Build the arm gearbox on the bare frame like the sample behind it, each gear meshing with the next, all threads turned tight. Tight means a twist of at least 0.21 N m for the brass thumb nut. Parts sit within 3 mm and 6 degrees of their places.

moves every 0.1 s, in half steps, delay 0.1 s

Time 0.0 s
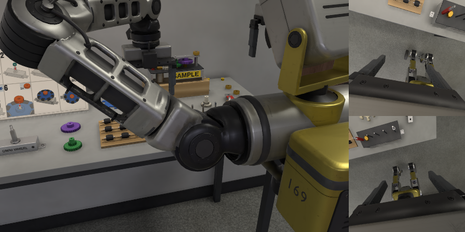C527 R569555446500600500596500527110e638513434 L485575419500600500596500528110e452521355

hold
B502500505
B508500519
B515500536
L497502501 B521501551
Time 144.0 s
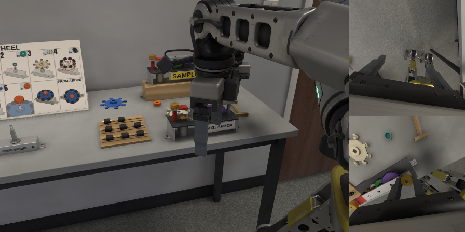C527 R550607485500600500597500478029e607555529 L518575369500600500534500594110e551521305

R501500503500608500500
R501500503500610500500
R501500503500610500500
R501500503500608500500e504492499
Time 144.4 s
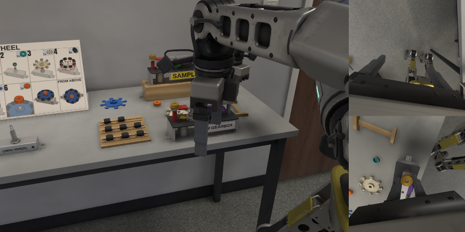C527 R550607486500600500550500413029e607555529 L518575369500600500534500594110e551521305

R501500503500608500500
R503500503500610500500
R504500501500610500500
R502500501500608500500e503490499
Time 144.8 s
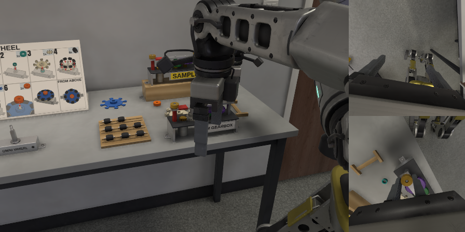C527 R550607486500600500470500404029e608554529 L518575369500600500534500594110e551521305

R502500501500608500500
R502500501500610500500
R502500501500610500500
R502500501500608500500e503492499
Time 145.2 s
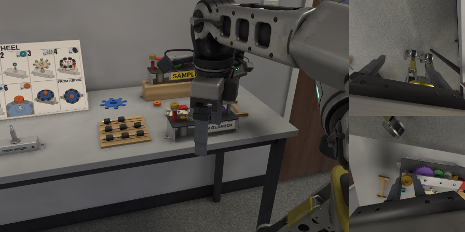C527 R550607486500600500410500457029e608552529 L518575369500600500534500594110e551521305

R502500501500608500500
R502500501500608500500
R502500501500610500500e503492499
R502500501500602500510
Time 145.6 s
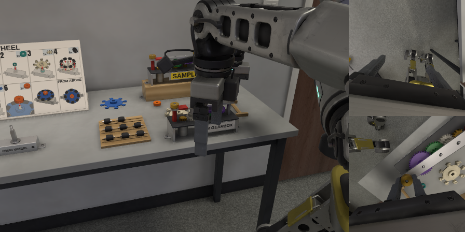C527 R550607486500600500407500536029e608551529 L518575369500600500534500594110e551520305

R500500500500564500508
R500500500
hold
R500500500500492500500
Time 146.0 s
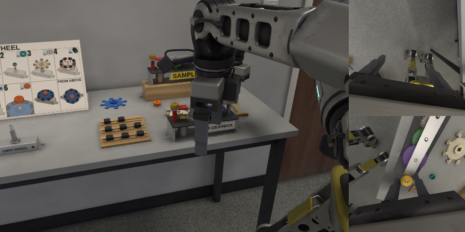C527 R551607486500600500421500561037e608550529 L518575369500600500534500594110e551520305

R500500500500454500500
R500500500500414500500e500502500
R500500500500394500500
R500500500500392500500
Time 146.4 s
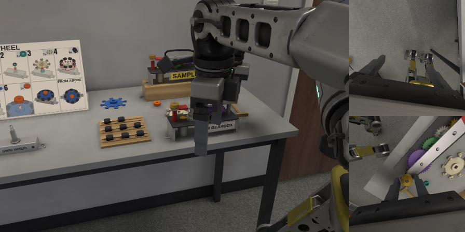C527 R551607486500600500401500511037e608551529 L518575369500600500534500594110e551521305

R500502500500392500500
R500500500500390500500e500500500
R500500500500390500500
R500500500500392500500
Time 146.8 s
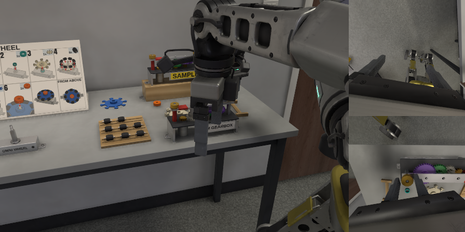C527 R551607486500600500424500435037e608552529 L518575369500600500534500594110e551521305

R500500500500392500500
R500500500500392500500
R500500500500392500500e500502500
R500500500500390500500
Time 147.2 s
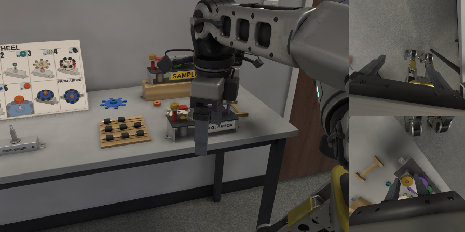C527 R551607486500600500496500400037e608554529 L518575369500600500534500594110e551521305

R500500500500390500500
R500500500500392500500
R500500500500392500500e502498501
R500500500500390500500
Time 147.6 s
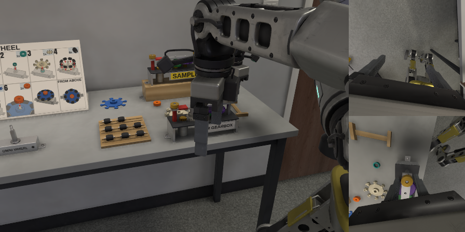C527 R551607486500600500570500429037e608554529 L518575369500600500534500594110e551521305

R500500500500390500500
R500500500500392500500
R500500500500392500500
R500500500500392500500e500502500
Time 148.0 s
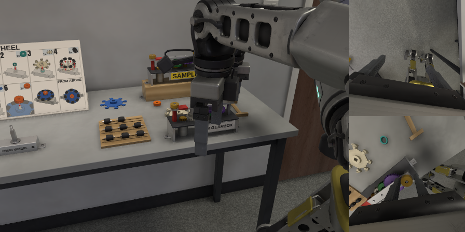C527 R551607486500600500600500504037e608556530 L518575369500600500534500594110e551521305

R500500500500392500500
R500500500500392500500
R500500500500390500500
R500500500500390500500e500500500
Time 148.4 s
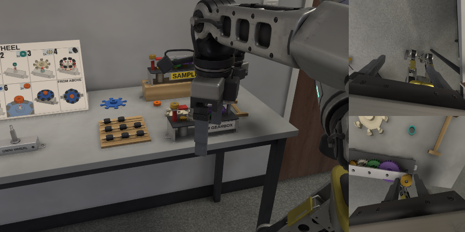C527 R551607486500600500565500576037e608557530 L518575369500600500534500594110e551521305

R500500500500392500500
R500500500500392500500
R499502502500392500500
R499500502502398501500e498500499
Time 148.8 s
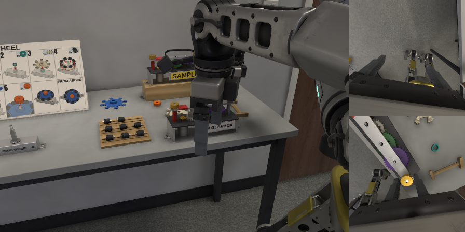C527 R551607486500600499489501599037e608558530 L518575369500600500534500594110e551521305

R500500500502436501500
R501500498500478500500
hold
R500500500500500500463
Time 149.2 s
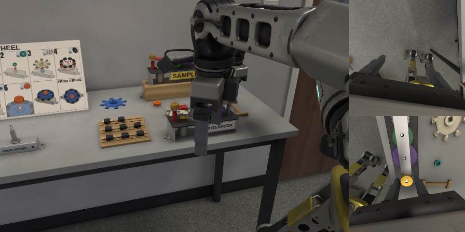C527 R551607486500600500462500592037e607558530 L518575369500600500534500594110e551520305

hold
hold
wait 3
R500500500500546500500
R500500500500592500500
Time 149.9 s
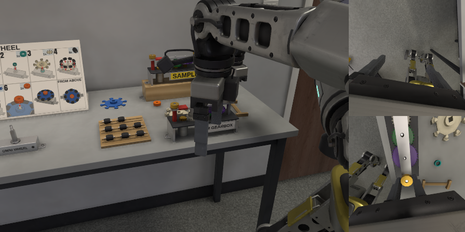C527 R551607486500600500465500594029e607558530 L518575369500600500534500594110e551520305

R499500502500608500500
R499500502500608500500e499492497
R499500502500610500500
R499500502500610500500
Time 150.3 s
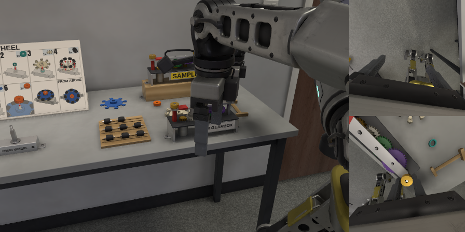C527 R551607486500600500544500590029e607557530 L518575369500600500534500594110e551521305

R499500502500610500500
R499500502500608500500e503488499
R501500503500608500500
R501500503500610500500
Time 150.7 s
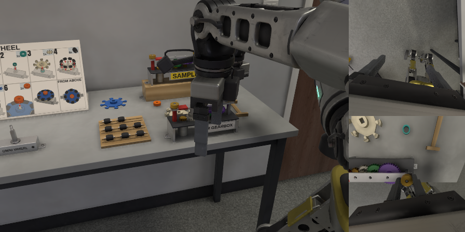C527 R550607485500600500596500529029e607556529 L518575369500600500534500594110e551521305

R501500503500610500500
R501500503500610500500
R501500503500608500500e503490499
R501500503500608500500
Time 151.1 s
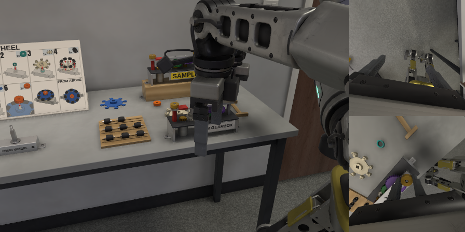C527 R550607485500600500586500449029e607555529 L518575369500600500534500594110e551521305

R503500503500610500500
R503500503500610500500
R503500503500608500500
R503500503500608500500e504492499
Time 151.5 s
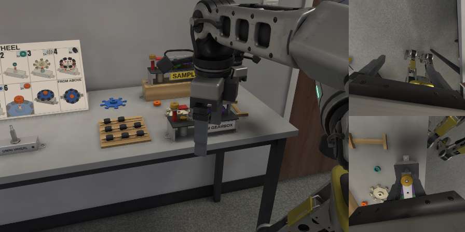C527 R550607486500600500522500402029e608554529 L518575369500600500534500594110e551521305

R504500501500610500500
R504500501500610500500
R504500501500608500500e501488496
R504500501500608500500
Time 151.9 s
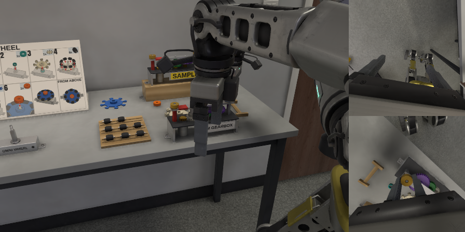C527 R550607486500600500443500418029e608552529 L518575369500600500534500594110e551521305

R502500501498610499500
R502500501498610499500
R502500501500608500500
R502500501500608500500e503492499
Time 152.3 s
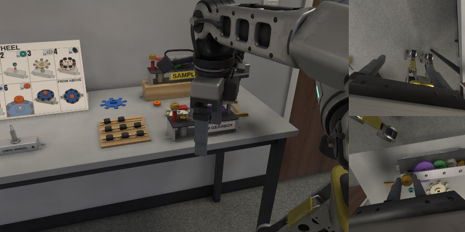C527 R550607486500600500401500486029e608552529 L518575369500600500534500594110e551521305

R502500501500610500500
R502500501500602500510
R500500500500562500508
R500500500500514500500
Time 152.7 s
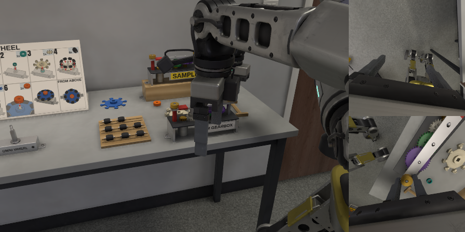C527 R551607486500600500418500558038e608551529 L518575369500600500534500594110e551520305

R500500500500458500500e501494498
R500500500500414500500
R500500500500394500500
R500500500500392500500
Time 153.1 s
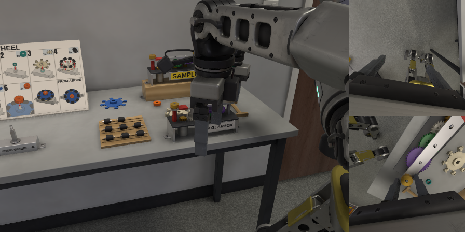C527 R551607486500600500402500522037e608551529 L518575369500600500534500594110e551521305

R500500500500392500500
R500500500500390500500e498502499
R500500500500390500500
R498498499500392500500
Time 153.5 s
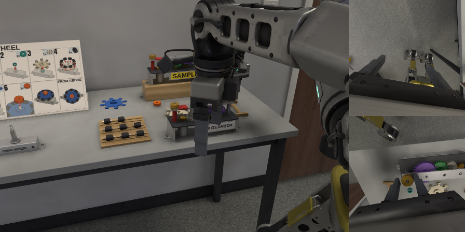C527 R551607486500600500418500443037e608552529 L518575369500600500534500594110e551521305

R500500500500392500500
R500500500500390500500
R500500500500390500500e500500500
R500500500500392500500
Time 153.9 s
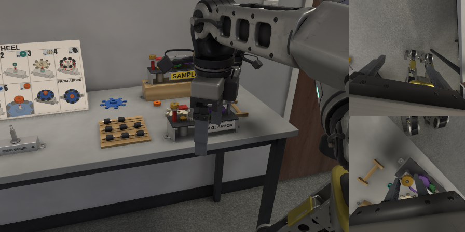C527 R551607486500600500486500401037e608554529 L518575369500600500534500594110e551521305

R500500500500392500500
R500502500500392500500
R500500500500392500500e500502500
R500500500500390500500
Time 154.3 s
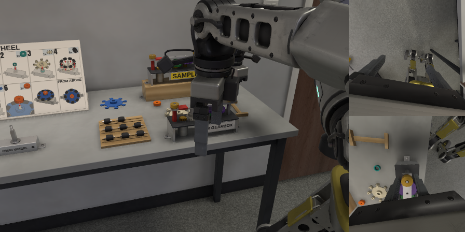C527 R551607486500600500563500422037e608555529 L518575369500600500534500594110e551521305

R500500500500390500500
R500500500500392500500
R500500500500392500500e500500500
R500500500500392500500
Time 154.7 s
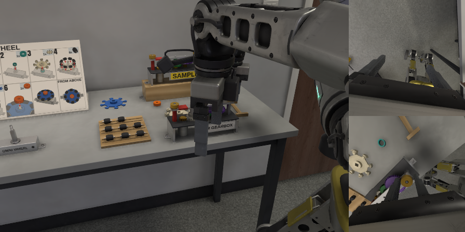C527 R551607486500600500600500493037e608556530 L518575369500600500534500594110e551521305

R500500500500392500500
R500500500500392500500
R500500500500390500500
R500500500500390500500e500500500
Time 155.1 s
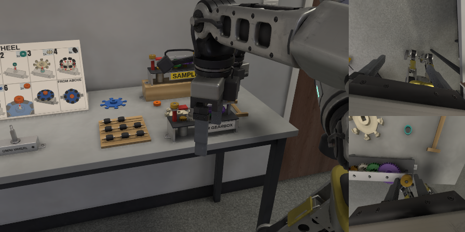C527 R551607486500600500573500568037e608558530 L518575369500600500534500594110e551521305

R500500500500392500500
R500500500500392500500
R500500500500392500500
R500500500500398500500e498502499
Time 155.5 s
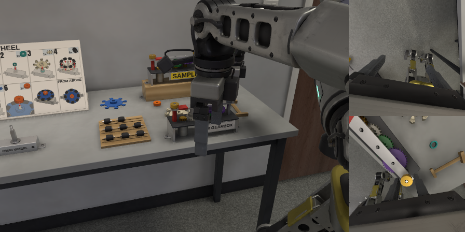C527 R551607486500600500499500600037e607559530 L518575369500600500534500594110e551520305

R500500500502436501500
R500500500502478501500
hold
R500500500500500500463
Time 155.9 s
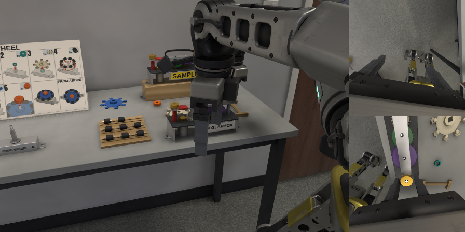C527 R551607486500600500462500592037e607558530 L518575369500600500534500594110e551521305

hold
hold
hold
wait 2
R500500500500546500500
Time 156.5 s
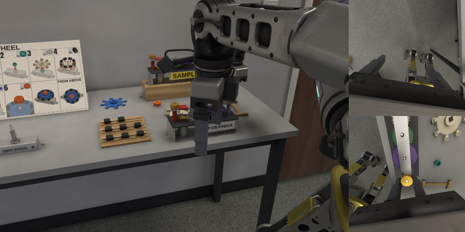C527 R551607486500600500461500592028e607558530 L518575369500600500534500594110e551521305

R500500500500592500500
R500500500500608500500e499490497
R499500502500608500500
R499500502500608500500
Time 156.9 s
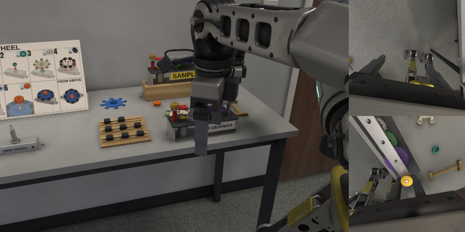C527 R551607486500600500525500597028e607557530 L518575369500600500534500594110e551521305

R499500502500610500500
R499500502500610500500e504494501
R499500502500610500500
R499500502499608502500
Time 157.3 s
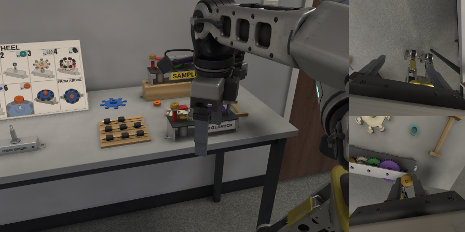C527 R551607485500600500588500548028e607556529 L518575369500600500534500594110e551521305

R501500503499608502500
R501500503500610500500e504490499
R501500503500610500500
R501500503500608500500
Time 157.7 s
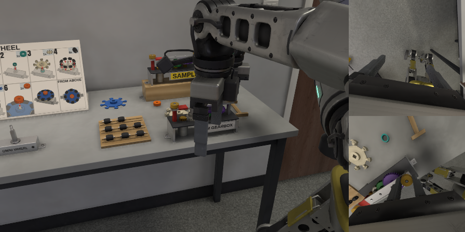C527 R550607485500600500595500468028e607555529 L518575369500600500534500594110e551521305

R501500503500608500500
R503500503500610500500
R503500503500610500500e504492499
R503500503500608500500
